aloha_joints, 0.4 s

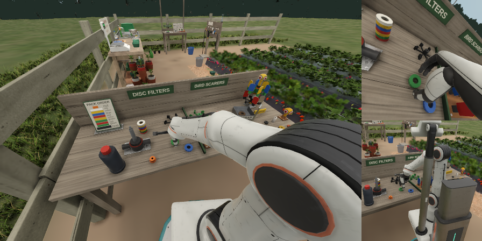R joints -23 -4 135 -57 22 64, 525 155 48, 4 0 -100, 100 -3 4, 64, tips 21 23 177, 33 109 179, 9 109 178, -14 57 94, -30 56 84. Torso joints 378. Base. Camera 24 152 671, 74 -4 -68, -6 -100 0
[-0.400, -0.071, 2.359, -0.995, 0.389, 1.114, 0.47, 0.021, 0.023, 0.177, 0.033, 0.109, 0.179, 0.009, 0.109, 0.178, -0.014, 0.057, 0.094, -0.030, 0.056, 0.084, 0.378, 0.000, 0.000, 0.000]

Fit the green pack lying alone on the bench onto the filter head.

[-0.405, -0.059, 2.354, -1.011, 0.390, 1.132, 0.46, 0.021, 0.026, 0.177, 0.033, 0.106, 0.179, 0.009, 0.106, 0.178, -0.014, 0.057, 0.094, -0.030, 0.056, 0.084, 0.378, 0.000, 0.000, 0.000]
